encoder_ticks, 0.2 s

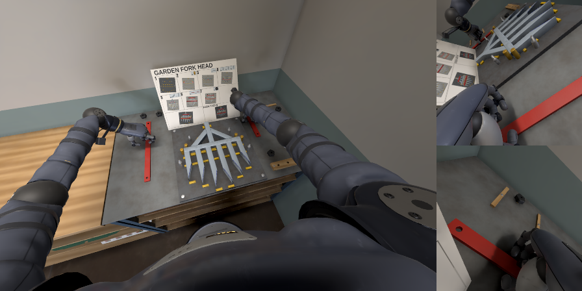R joints 57 19 -59 42 20 -91 111, 649 -348 845, 0 -1 -100, 1 -100 1, 20, tips 17 22 106, 17 71 107, 6 43 74, -10 40 66, -22 39 59. L joints 52 30 -46 53 88 -81 -83, 599 227 887, 0 0 -100, 1 100 0, 21, tips 16 -22 107, 17 -72 107, 6 -44 74, -10 -40 66, -22 -39 60. Torso joints 778. Base. Head -14 56. Camera 118 -17 1478, 54 -14 -83, -25 -97 0
2693,2268,1376,2526,2280,1016,3308,20,17,22,106,17,71,107,6,43,74,-10,40,66,-22,39,59,2644,2391,1523,2656,3053,1126,1109,21,16,-22,107,17,-72,107,6,-44,74,-10,-40,66,-22,-39,60,778,0,0,2048,1884,2686

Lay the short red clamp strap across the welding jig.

2694,2265,1376,2518,2281,1020,3306,14,18,27,106,18,67,107,6,44,74,-10,40,65,-21,39,59,2645,2389,1522,2653,3053,1126,1109,22,16,-21,106,16,-71,107,6,-44,75,-10,-40,66,-21,-39,60,778,0,0,2048,1884,2686
